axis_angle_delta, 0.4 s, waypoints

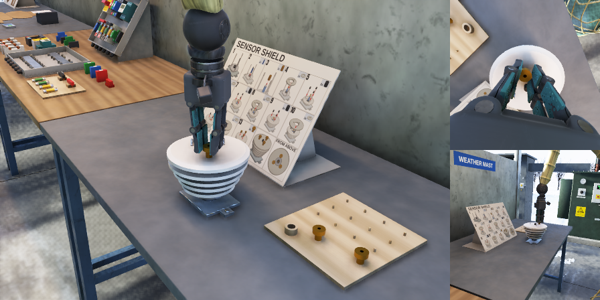R 590 -361 164, 0 0 -100, -18 98 0, 21. Camera -136 -812 555, 78 45 -43, 49 -87 0

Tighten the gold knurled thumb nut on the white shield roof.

position: 0.0 0.1 0.1; rotation: -0.01 0.03 1.00 14.3; gripper: 3.3
